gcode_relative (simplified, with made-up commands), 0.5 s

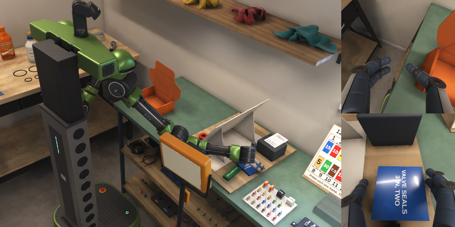R 515 -742 32, 63 -14 -77, -14 -99 7, 125, tips 0 -75 144, 12 67 147, -12 67 146. L 503 218 118, 56 16 -81, 26 -96 0, 32, tips 0 25 146, 12 -24 147, -12 -24 147. Base. Camera -791 -1330 1315, 60 54 -59, 70 -72 5

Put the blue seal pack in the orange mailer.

T1 G91 G1 X-6.2 Y1.3 Z-0.4 A0.0 B0.0 C0.0 S110.0
T1 M100 (thumb) 0.0 11.1 0.7
T1 M100 (index) 0.0 -8.0 -0.7
T1 M100 (middle) 0.0 -9.4 0.3
T2 G91 G1 X0.0 Y0.0 Z0.0 A0.0 B0.0 C0.0 S32.1
